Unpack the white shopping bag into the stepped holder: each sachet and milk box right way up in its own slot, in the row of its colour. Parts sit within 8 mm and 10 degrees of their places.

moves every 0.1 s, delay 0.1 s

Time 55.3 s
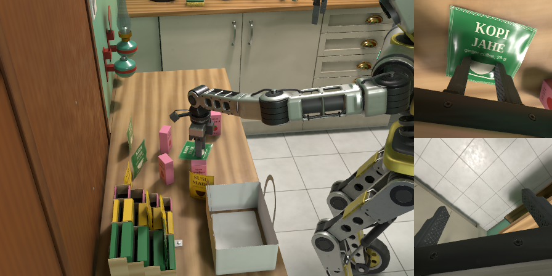C536 R607664668500600500456500410110e677625672 L493738553500600500524500597036e546664507

hold
hold
L506500499500510500500
L512500499500519500500
L514501499500522500500
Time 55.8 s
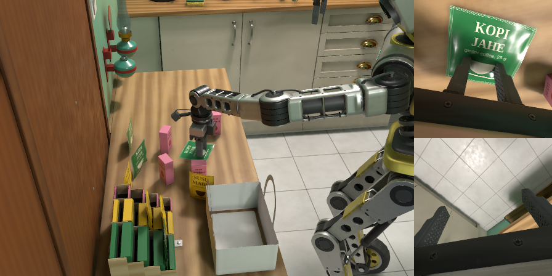C536 R607664668500600500456500410110e677625672 L496738553500600500538500593036e545664504

L513501499500523500500
L511500499500523499500
L510500500500522499500
L509500500500522500500
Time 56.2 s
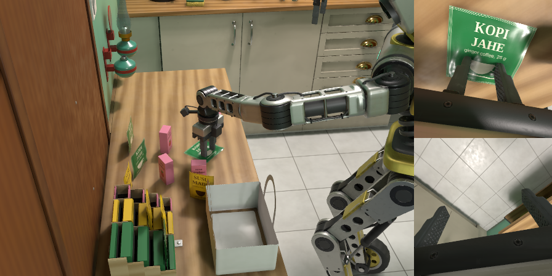C536 R607664668500600500456500410110e677625672 L501738552500600500567500574036e545663499

L509501500500523500500
L509501499500523500500
L509500499500522500500
L509500499500522499500
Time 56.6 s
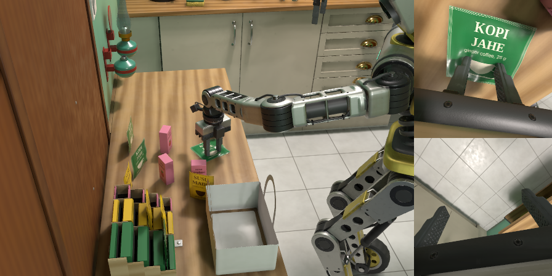C536 R607664668500600500456500410110e677625672 L505738552499600500589501546036e546663496

L508500499500522499500
L508501500500522500500
L508501500500523500500
L508500500500523500500
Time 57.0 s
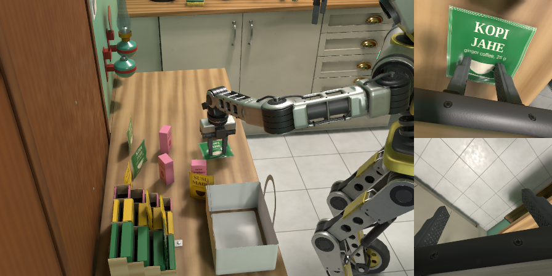C536 R607664668500600500456500410110e677625672 L509738552500600500599500513036e546662494

L508500499500522500500
L508500499500522500500
L507501499500523500500
L507501500500523500500
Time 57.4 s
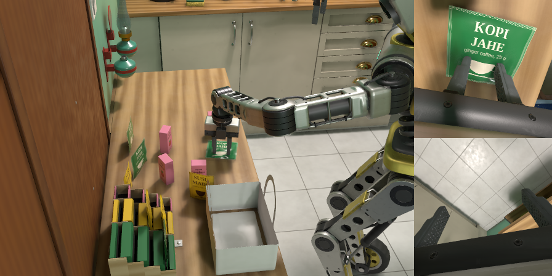C536 R607664668500600500456500410110e677625672 L512738552499600500598501478036e546662491

L508500500500522499500
L508500499500522499500
L508501499500523500500
L508501499500523500500
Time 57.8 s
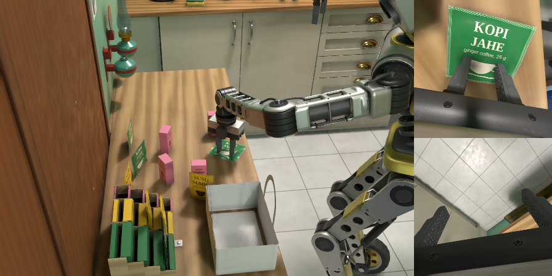C536 R607664668500600500456500410110e677625672 L515738551500600500584500446036e546662490

L509500500500522500500
L509500500500522500500e500495497
L509500499500522500500
L510501499500522500500
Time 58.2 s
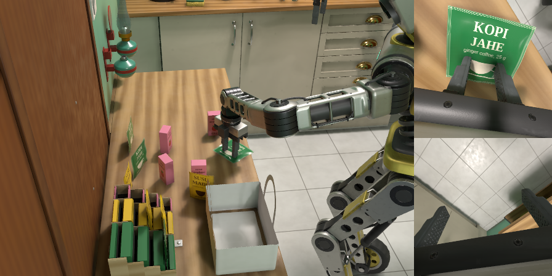C536 R607664668500600500456500410110e677625672 L519738551500600500561500420036e547660488

L510501499500523500500
L511500500500523500500
L511500500500522500500
L513501499499522500500
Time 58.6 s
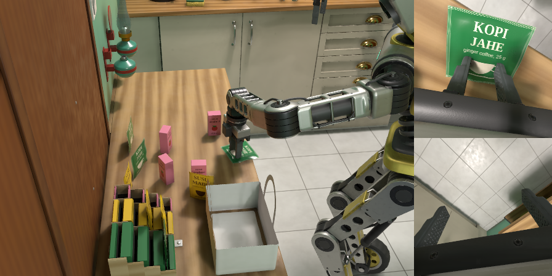C536 R607664668500600500456500410110e677625672 L524738551500600500529501404036e547660486

L513501499499520500500
L508500499500512499500
hold
hold
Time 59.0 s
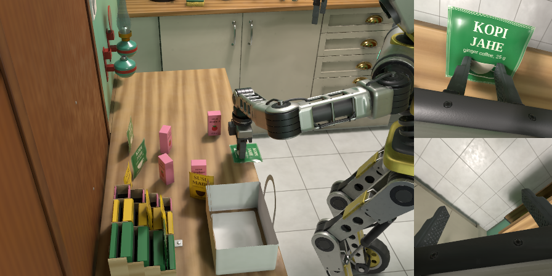C536 R607664668500600500456500410110e677625672 L528738551500600500510500401036e547660485

hold
L501501500500500500500
L501499500
L501491500
L502480501
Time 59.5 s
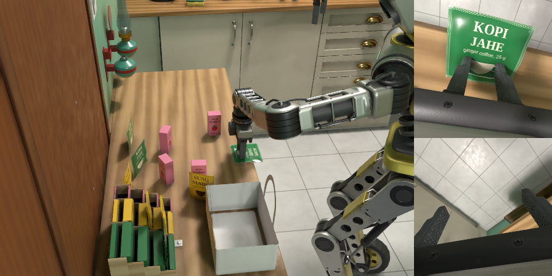C536 R607664668500600500456500410110e677625672 L528737551500600500510500401036e547659485

L506468502
L510459501
L512455501
L513457501
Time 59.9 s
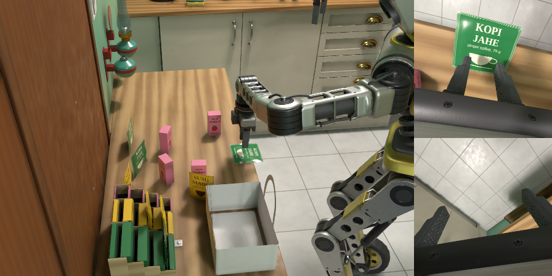C536 R607664668500600500456500410110e677625672 L531722551500600500510500401036e548652482

L511466501e501483498
L508477501
L504489501
hold
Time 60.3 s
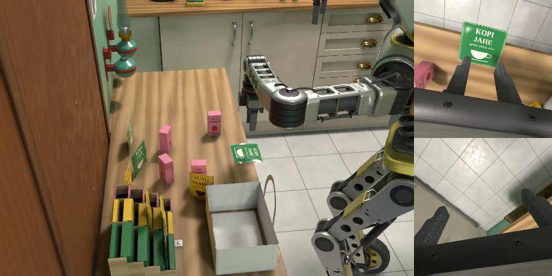C536 R607664668500600500456500410110e677625672 L536709552500600500510500401036e548647481

hold
L500488501504494501500
L501475503509487502500
L506472504514480503500
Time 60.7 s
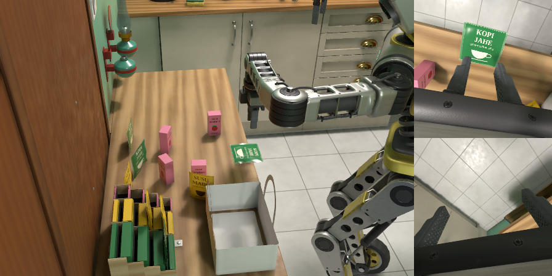C536 R607664668500600500456500410110e677625672 L536705552499600504517505402036e549646478

L511479505517474506500
L512500505519470509500
L511521505519469511500
L509529504517469513500
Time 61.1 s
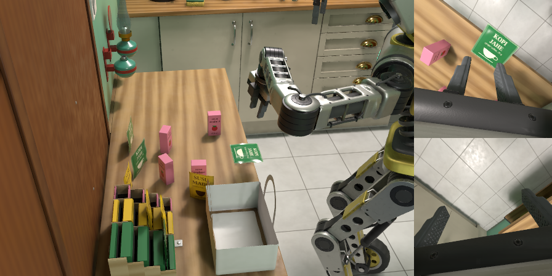C536 R607664668500600500456500410110e677625672 L540701554481595527551533421036e554649467

L506529503516469515500
L505529501514469517500
L504527500512470518500
L503521500509475516500e490532535
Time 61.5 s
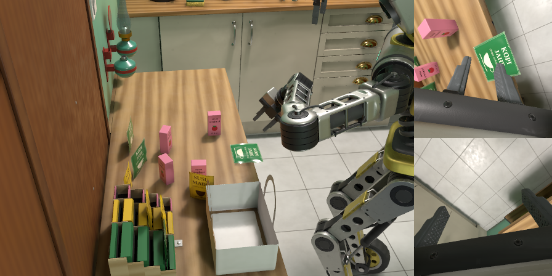C536 R607664668500600500456500410110e677625672 L543714555446579529568561460036e552661473

L504518500506479513500e487515542
L504517499505481512500e483492556
L503518498503481513500e486491565
L504523497502480514500e496509566
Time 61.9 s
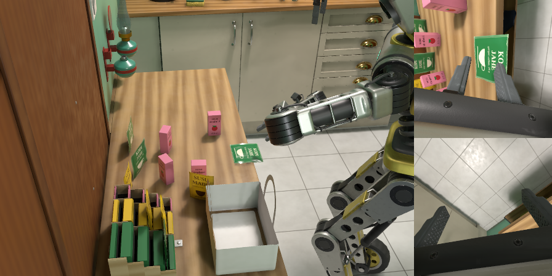C536 R607664668500600500456500410110e677625672 L545722555424563515562577487036e546663496

L508529496501479514500e505518570
L510528497501483512500e511515565
L510526500500489508500e513512549
L507518500500494503500e510508528
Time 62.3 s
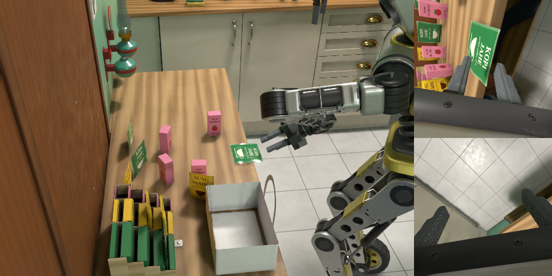C536 R607664668500600500456500410110e677624672 L548734553412547494547588503036e549670523

L503508499
L501502500500500500500
hold
hold
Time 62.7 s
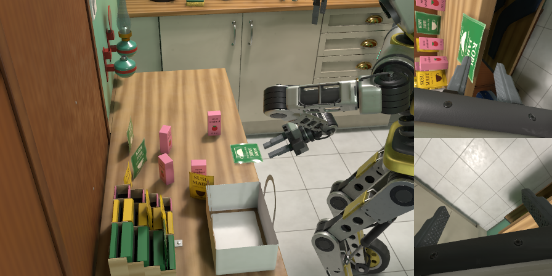C536 R607664668500600500456500410110e677625672 L550738553411545491545589505036e550671525

L491500499e497489501
L479500498e495481500
L473500498e494481495
L473500497
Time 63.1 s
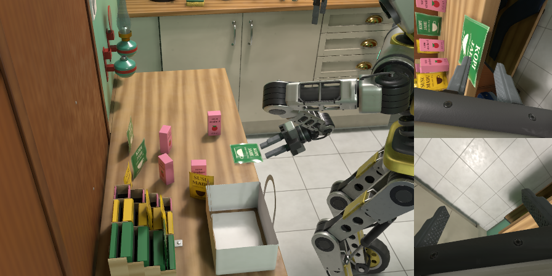C536 R607664668500600500456500410110e677625672 L544738553411545491545589505036e549665525

L481500497
hold
hold
hold
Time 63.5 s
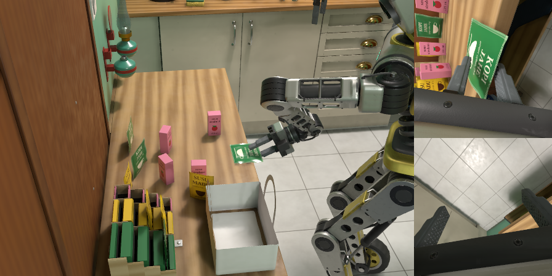C536 R607664668500600500456500410110e677625672 L537738552411545491545589505036e548663522

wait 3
L501500500
hold
hold
L500500500500500500497
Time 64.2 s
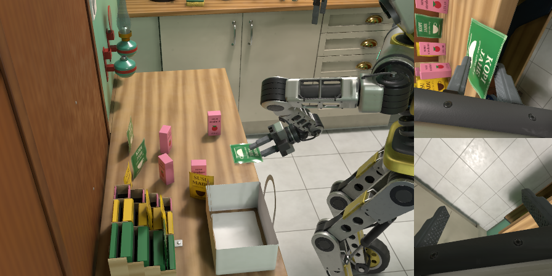C536 R607664668500600500456500410110e677625672 L538738552411545491545589505036e548663523

L500500500500500500496
hold
L500500500500500500497
hold
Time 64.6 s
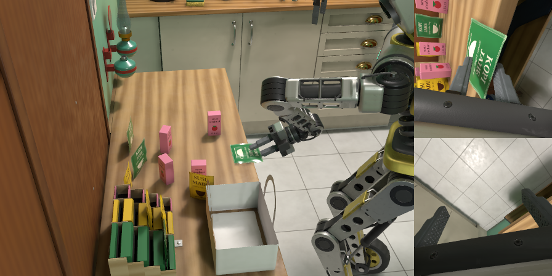C536 R607664668500600500456500410110e677625672 L538738552411545491545589505029e548663523

L500500500500500500497
hold
L500500500500500500497
hold
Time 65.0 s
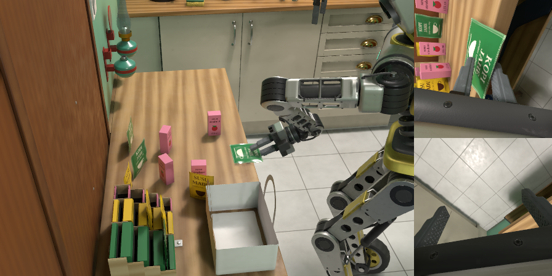C536 R607664668500600500456500410110e677625672 L538738552411545491545589505023e548663523

L500500500500500500497
hold
L500500500500500500497
hold
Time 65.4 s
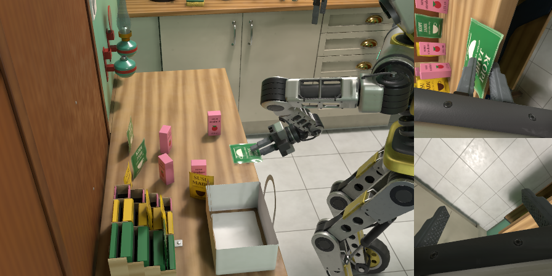C536 R607664668500600500456500410110e677625672 L538738552411545491545589505017e548663523

L500500500500500500497
hold
L500500500500500500497
hold
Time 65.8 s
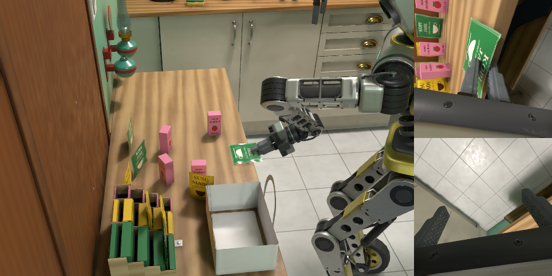C536 R607664668500600500456500410110e677625672 L538738552411545491545589505011e548663523

L500500500500500500497
hold
L500500500500500500497
hold
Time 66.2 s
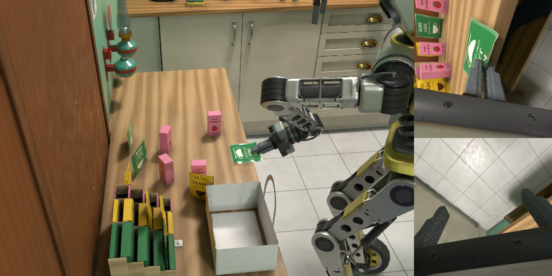C536 R607664668500600500456500410110e677625672 L538738552411545491545589505002e548663523

hold
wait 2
L493492499500500499500
L487484499500500498500
L484480498501500492500
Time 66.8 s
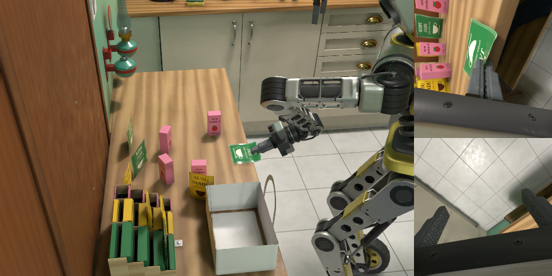C536 R607664668500600500456500410110e677625672 L536735552412546491546589505002e547658520

L485480498502500484500
L486479498502500478500
L488479499502500475500e500468451
L490479499503500473500e504478448
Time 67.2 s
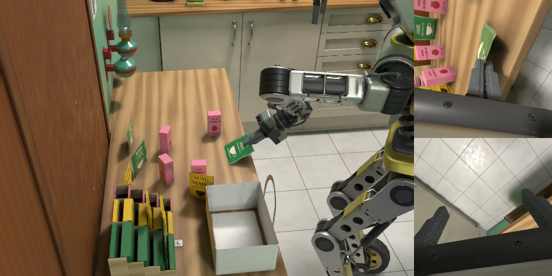C536 R607664668500600500456500410110e677625672 L529726551427568492567574507002e545643502

L491479499503500471500e507481456
L492477499503500471500e508484466
L493475500503500471500
L494475499503500472500
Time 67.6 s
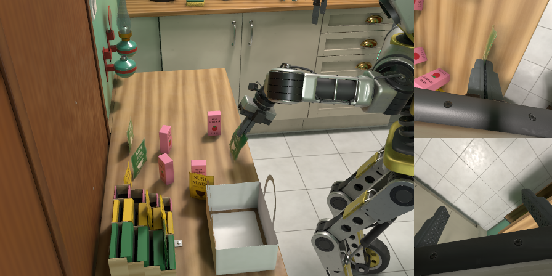C536 R607664668500600500456500410110e677625672 L525716551462592496592538510002e548636486

L496474500502500475500
L497475500502501480500
L497479500502501485500
L498488499501500492500
